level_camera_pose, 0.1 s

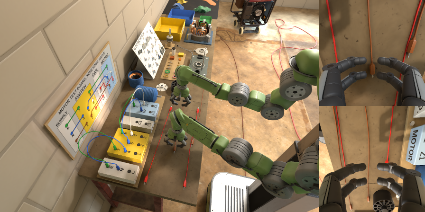R 122 928 808, 0 100 0, -97 0 25, 21, tips 18 -19 131, 18 18 130, -18 18 130, -18 -19 130. L 82 1014 569, 0 100 0, 97 0 -25, 21, tips 18 19 131, 18 -19 130, -18 -19 130, -18 18 131. Base. Camera 1042, -1 76 65, 100 1 0
R530732452500600500403500525021t500500500i500500500m500500500r500500500 L520753392500600500597500475021t500500500i500500500m500500500r500500500 B500500500

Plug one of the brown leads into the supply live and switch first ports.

L521754392500600500597500476021t500501500
